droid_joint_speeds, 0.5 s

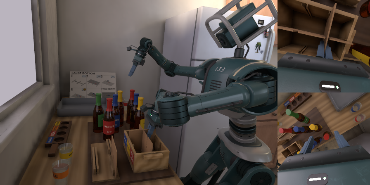R joints 83 49 -51 97 -108 106 40, 535 -283 1147, 39 1 -92, 0 -100 -2, 69. L joints 79 23 -97 114 -120 90 114, 401 53 895, 28 9 -96, 34 -94 2, 2. Torso joints 414. Base. Camera 411 832 1291, 6 -97 -23, -100 -8 6

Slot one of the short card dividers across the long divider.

[0.00, 0.00, 0.00, 0.00, 0.00, 0.00, 0.00, 0.37, 0.00, 0.00, 0.00, 0.00, -0.01, 0.00, 0.01, 0.85, 0.000, 0.000, 0.000, 0.000]
